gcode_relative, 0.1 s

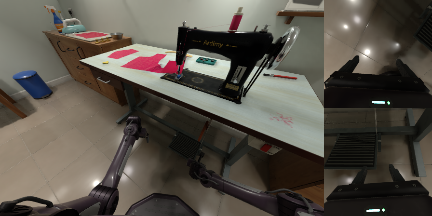R 469 -206 231, 56 -24 -80, -39 -92 0, 65. L 522 212 362, 0 0 -100, 0 -100 0, 110. Base. Camera 136 8 1057, 73 8 -68, 11 -99 0

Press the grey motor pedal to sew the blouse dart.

T1 G91 G1 X-8.5 Y-6.2 Z1.7 A0.0 B-0.3 C-2.2 S97.5
